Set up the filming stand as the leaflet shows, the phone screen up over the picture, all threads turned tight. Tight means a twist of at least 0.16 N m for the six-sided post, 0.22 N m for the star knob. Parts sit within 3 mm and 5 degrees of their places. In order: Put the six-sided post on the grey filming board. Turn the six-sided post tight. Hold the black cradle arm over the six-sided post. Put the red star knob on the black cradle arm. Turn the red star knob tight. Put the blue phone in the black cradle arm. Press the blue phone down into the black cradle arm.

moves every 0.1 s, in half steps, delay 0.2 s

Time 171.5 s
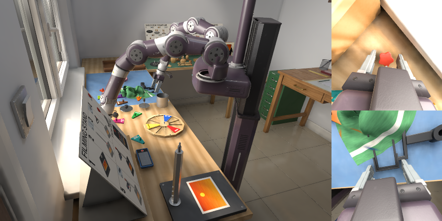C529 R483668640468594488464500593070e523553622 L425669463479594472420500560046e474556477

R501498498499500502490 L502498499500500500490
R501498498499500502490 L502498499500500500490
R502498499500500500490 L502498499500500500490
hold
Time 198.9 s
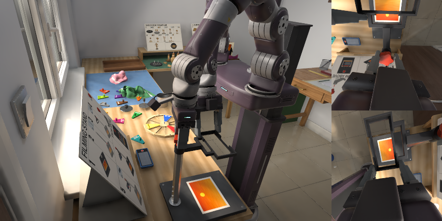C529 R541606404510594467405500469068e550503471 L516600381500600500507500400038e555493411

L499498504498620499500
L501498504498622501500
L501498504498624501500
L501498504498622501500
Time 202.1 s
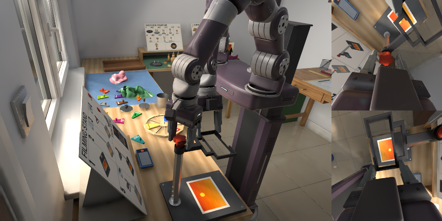C529 R541606404510594467405499470068e550504472 L517600381500600500579500439054e555492410

L501498502500470500500
L501498504500438500500
L501496504500408500500
L501496504500390500500
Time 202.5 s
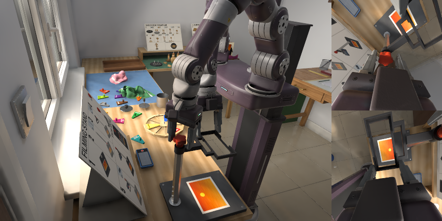C529 R541606404510594467405499469068e550504472 L517600381500600500587500451054e555492410

L501498504500382500500
L501498504502378501500
L499498502502378501500
L499498502500378500500
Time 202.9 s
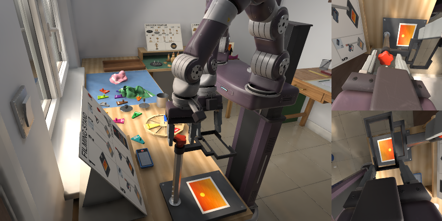C529 R541606404510594467405500469068e550504472 L517600381500600500596500527054e555492411

L501498502500380500500
L501498504502380501500
L501498502502378501500
L499498502502378501500
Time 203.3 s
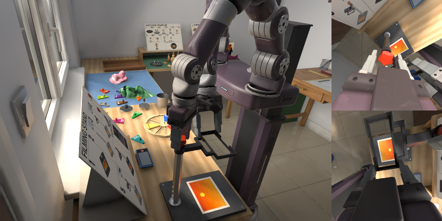C529 R541606404510594467405500469068e550504472 L516600381500600500530500596054e555492411

L501498502502378501500
L501498502502378501500
L502498501500378500500
L501498502500378500500
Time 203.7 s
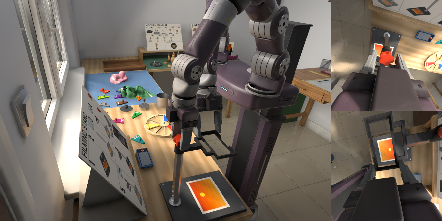C529 R541606404510594467405500469068e550504472 L516600381500600500445500584054e555493411

L501498502502380501500
L503496503502380501500
L503496503502380501500
L503498505502378501500
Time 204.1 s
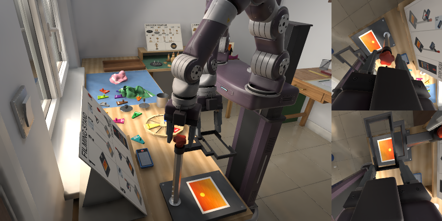C529 R541606404510594467405500469068e550504472 L516600381500600500401500511054e555493411

L501498504500378500500
L501498504500378500500
L501498504502380501500
L501498504502380501500
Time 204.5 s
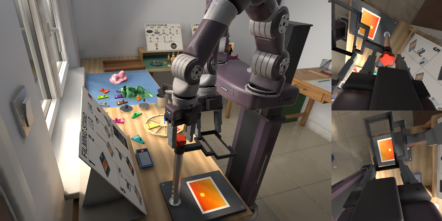C529 R541606404510594467405499469068e550504472 L516600381501600500428500430054e555493411

L501498502500386500500
L499498502500396500500
L499498504500420500500
L501498504500446500476
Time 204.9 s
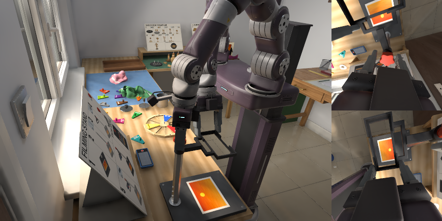C529 R541606404510594467405499469068e550504472 L516600381500600500502500400054e555493411

L501496502500472500500
hold
hold
L501496504500506500500
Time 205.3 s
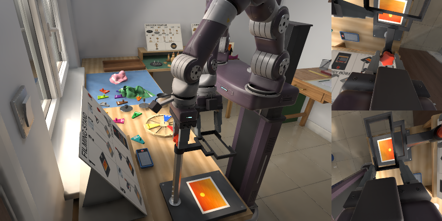C529 R541606404510594467405499470068e550503472 L516601381500600500528500404038e555493411

L501496504500530500500
L503496503498562501490
L503496503498592501500
L503496503498610499500
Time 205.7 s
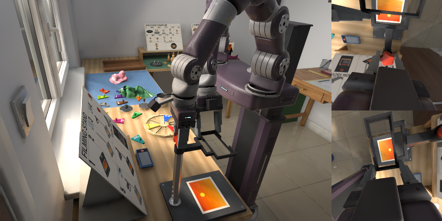C529 R541606404510594467405499470068e550503472 L516601381500600500507500400038e555493411

L503496503498618499500
L503496503498622501500
L503496503498624501500
L501496502498624501500
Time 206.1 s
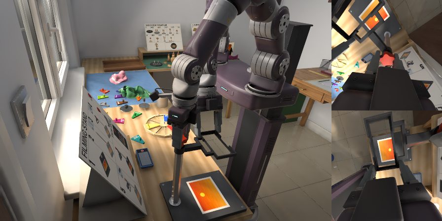C529 R541606404510594467405500470068e550503472 L517601381501600501440501420038e555493411

L501496502498624501500
L501496502498622501500
L501496502497624503500
L501496502497622503500
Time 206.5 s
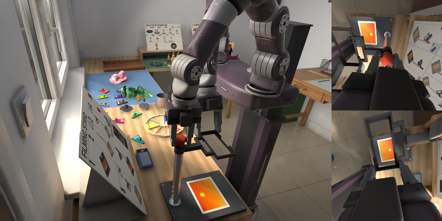C529 R541606404510594467405500470068e550503472 L517601381501600501400501506038e555493411

L501498502498622501500
L501498502498624499500
L501498502498622499500
L501498502498622499500
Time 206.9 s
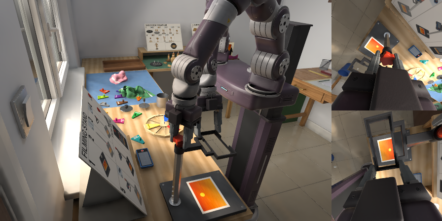C529 R541606404510594467405500469068e550503472 L516601381500600500441500581038e555493411

L501498502498622501500
L501498504498622501500
L501498504498622501500
Re498504499 L501498504498622501500e494496498
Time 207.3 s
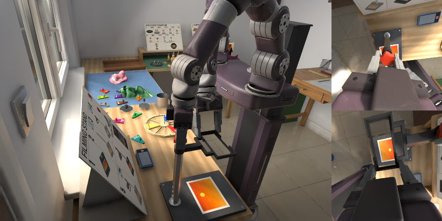C529 R541606404510594467405500469068e550503472 L516601381500600501515499599038e555493411

L501498504498622501500
L501498504498622501500
L501498504498622501500
L501498504497622503500
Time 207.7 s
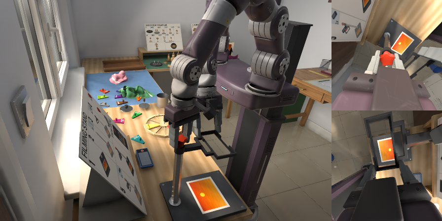C529 R541606404510594467405500469068e550504472 L516601381501600501590499543038e554493410

L501498504497616503500
L501498504497604503500
L501498504498580501500
L501498504499556502500
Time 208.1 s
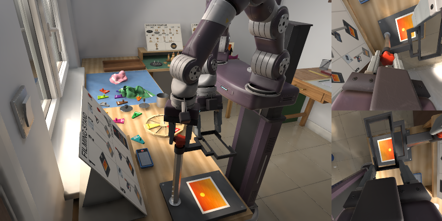C529 R541606404510594467405500469068e550504472 L516601381501600500593499462038e554493411

L501498504499528502500
L501498504499510502500
hold
hold
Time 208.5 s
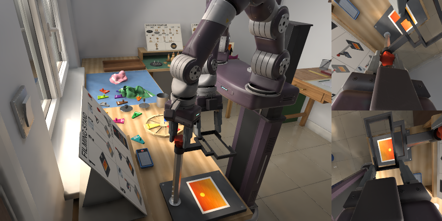C529 R541606404510594467405500470068e550504472 L516601381501600500580499440038e554493411

L501498502499498502516
hold
hold
hold
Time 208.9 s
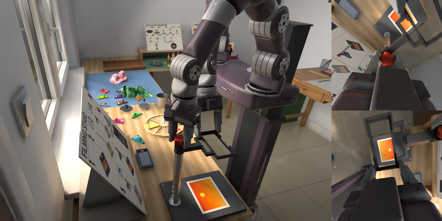C529 R541606404510594467405500469068e550504472 L516601381501600500580499440054e554493411

L501496502500496500500
L501496502500470500500
L499498502500438500500
L501498502500408500500
L502498501502390501500
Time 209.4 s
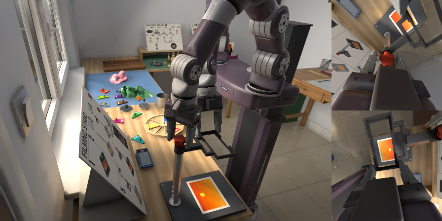C529 R541606404510594467405500469068e550504472 L516601381500600500588500452054e554493411

L502498501502382501500
L502498501500378500500
L503498503500378500500
L503498503500378500500
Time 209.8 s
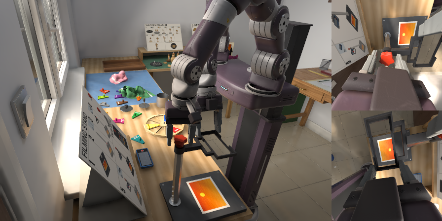C529 R541606404510594467405500469068e550504472 L516601381500600500596500529054e555493411

L501496502502380501500
L501496502502378501500
L501498502502378501500
L503498503502378501500
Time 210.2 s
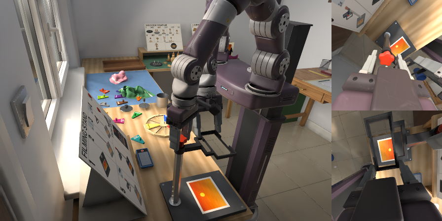C529 R541606404510594467405500469068e550504472 L516601381500600500549500587054e555493411

L503498503500380500500
L501498502500380500500
L501498504502378501500
L501498504502380501500
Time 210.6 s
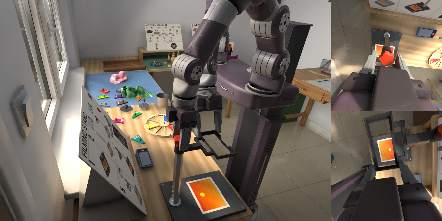C529 R541606404510594467405500469068e550504472 L516601381500600500453501588054e555493411

L501498502502378501500
L499498502502378501500
L501498502502378501500
L501498502500378500500
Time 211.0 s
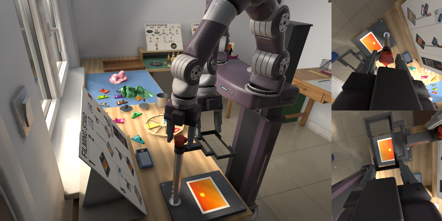C529 R541606404510594467405500469068e550504472 L516601381500600500402500521054e555493411

L501496502500378500500
L499496502502380501500
L502498501501378502500
L502498501500380500500
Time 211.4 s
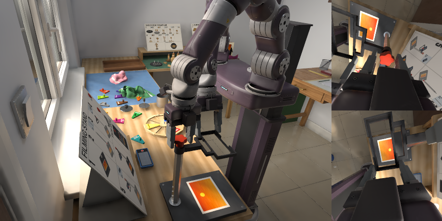C529 R541606404510594467405500469068e550504472 L516601381501600500422501438054e555493411

L502498501500386500500
L501498502500396500500
L503498503500420500500
L503496503500444500476
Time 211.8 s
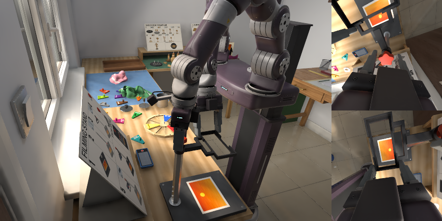C529 R541606404510594467405500469068e550504472 L516601381500600500495500400054e555493411

L501498502500472500500
L501498502
hold
L501498502500506500500
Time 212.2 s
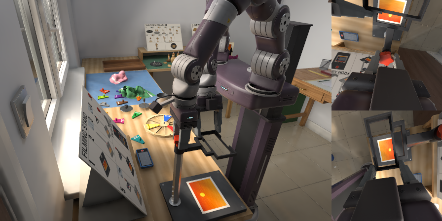C529 R541606404510594467405500469068e550504472 L516601381500600500529500404038e555493411

L501498502500530500500
L501498502500560500500
L499498502498592499500
L499498504498612501500
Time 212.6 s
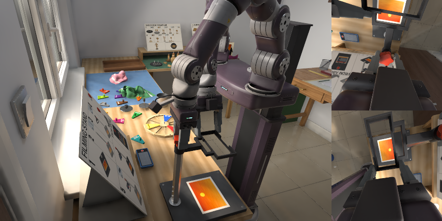C529 R541606404510594467405500469068e550504472 L516601381500600500515500401038e555493411

L499498504498620501500
L499498504498622501500
L501498504498622501500
L501498504498622501500
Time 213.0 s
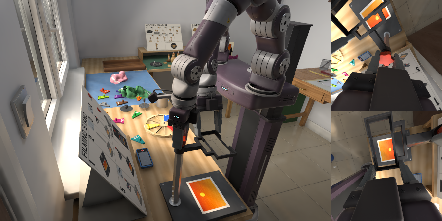C529 R541606404510594467405499470068e550504472 L516601381501600501440501420038e555493411

L500498506498620501500
L500498506498622501500
L502498507498622501500
L502500507498622501500
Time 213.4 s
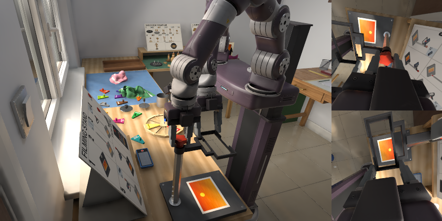C529 R541606404510594467405500469068e550504472 L516601381501600500401501485038e555493411

L502500507499622502500
Re501504498 L505500506500622500500e495496496
L505500506498622499500
L505500506498622499500
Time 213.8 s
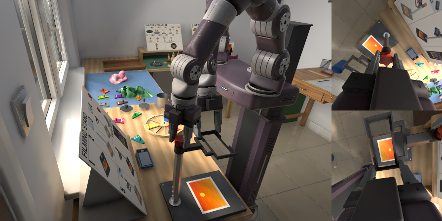C529 R541606404510594467405500469068e550504472 L516601381500600500425500567038e555493411

L505500504498622499500
L505500504498622499500
L505500504496622499500
L506500502496622501500
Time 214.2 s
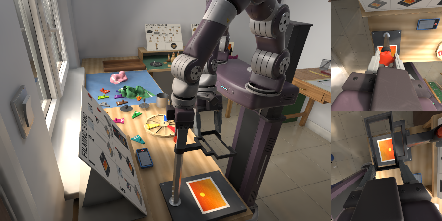C529 R541606404510594467405500469068e550504472 L516601381500600501515499599038e555493411

L504500501498624501500
L504500501498624501500
L504500501498622501500
L502500501498620501500
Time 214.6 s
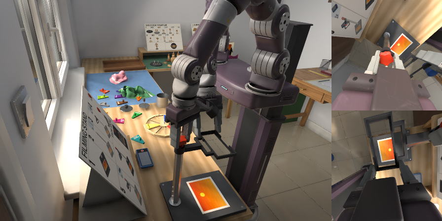C529 R541606404510594467405500469068e550504472 L516601381501600501586499551038e555493411

L502500501498616501500
L502500501498604501500
L502500501498580501500
L502498501498556501500
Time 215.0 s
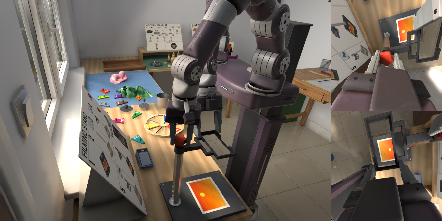C529 R541606404510594467405500469068e550504472 L517601381501600501595499469038e555493410

L501498502498528501500
hold
hold
L501498502499500502516
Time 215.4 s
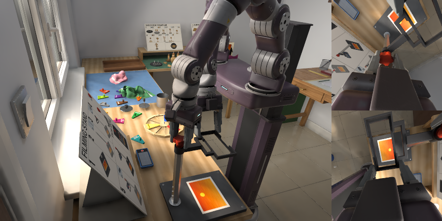C529 R541606404510594467405500469068e550504472 L517601381501600500579500439038e555493411

hold
hold
hold
L501498502500496500500
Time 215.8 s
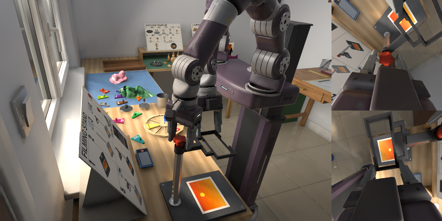C529 R541606404510594467405500469068e550504472 L517601381500600500579500439054e555493411

L501498502500472500500
L501498502500444500500
L501498502500416500500
L501498504500398500500
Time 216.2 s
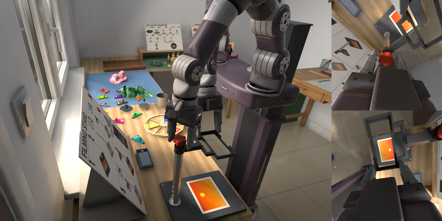C529 R541606404510594467405500469068e550504472 L517601381500600500586500450054e555493411

L501498504502390501500
L501498504502388501500
L501498502502386501500
L501498502500388500500
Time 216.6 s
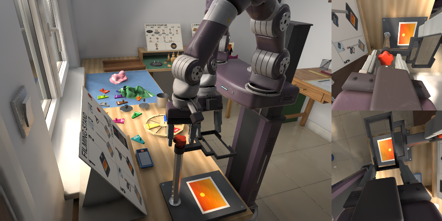C529 R541606404510594467405500469068e550504472 L517601381500600500595500531054e555493411

L499498502500388500500
L499498502502388501500
L501498502502388501500
L501498502502388501500
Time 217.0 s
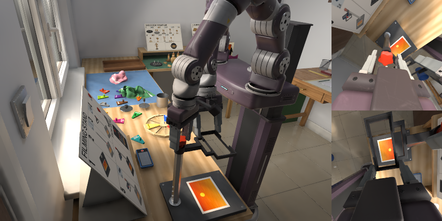C529 R541606404510594467405500469068e550504472 L516601381500600500544500590054e555493411

L501496502502388501500
L501496502502388501500
L501498502500390500500
L501498502500388500500
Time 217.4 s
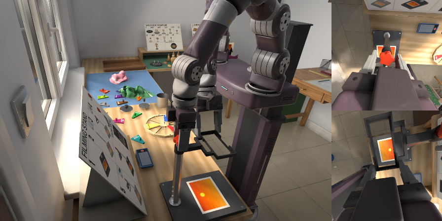C529 R541606404510594467405500469068e550504472 L516601381500600500474500597054e555493411

L501498502502388501500
L503498503502388501500
L503498503502388501500
L503498503502390501500
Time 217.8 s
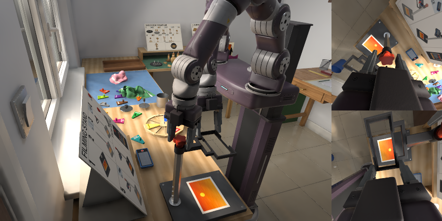C529 R541606404510594467405500469068e550504472 L516601381500600500412500548054e555493411

L501496504502394501500
L501498504500404500500
L501498504500426500500
L503498503500448500476
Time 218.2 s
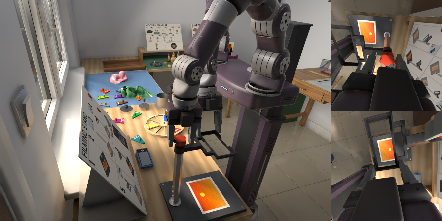C529 R541606404510594467405500469068e550504472 L517601381500600500404500473054e555493411

L503498503500474500500
L503498503500492500500
hold
L503498503500506500490
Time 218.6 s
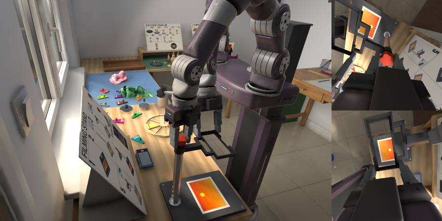C529 R541606404510594467405500469068e550504472 L516601381500600500417500444038e555493411

L503498503500528500500
L503498503500558500500
L503498503498586499500
L504498501498602499500
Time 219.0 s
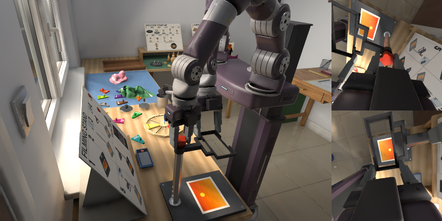C529 R541606404510594467405500469068e550504472 L516601381500600500411500455038e555493411

L504498501498610499500
L502498501498614499500
L502498501498614499500
L502498501498612499500
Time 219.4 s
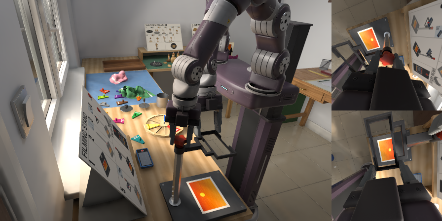C529 R541606404510594467405500469068e550504472 L517601381500600500407500537038e555493411

L502498501498614499500
L499498502498614501500
L499498502498612501500
L499498502498612501500
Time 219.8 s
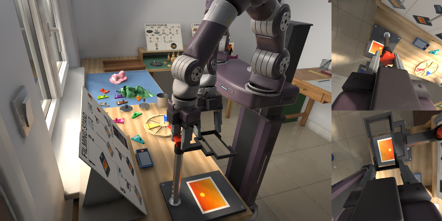C529 R541606404510594467405500469068e550504472 L516601381500600501463499593038e555493410

L499498502498606501500
L499498502496596501500
L499498502498576501500
L499498502498554501500
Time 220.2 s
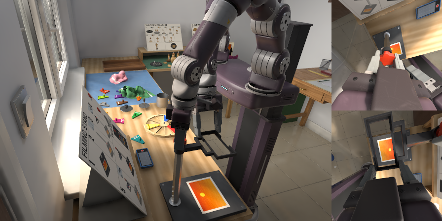C529 R541606404510594467405500470068e550504472 L516601381501600501537499593038e555494410

L501498502498540501500
L501498502498534501500
L501498502498526501500
L501498502498518501500
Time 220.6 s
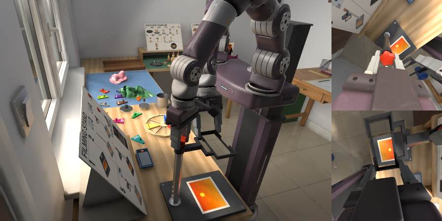C529 R541606404510594467405500469068e550504472 L516601381501600501563499577038e555494410

L501498502498512501500
L501498502498512501500
L501498502498512501500
L501498502498512501500
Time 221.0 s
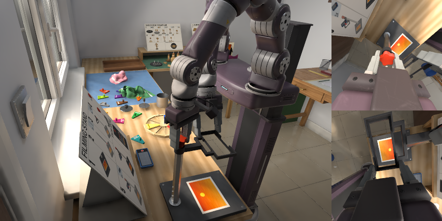C529 R541606404510594467405500469068e550504472 L516601381501600501573499568038e555494410

L501498502498512501500
L501498504498512501500
L501498504499512502500
L501498504499512502500
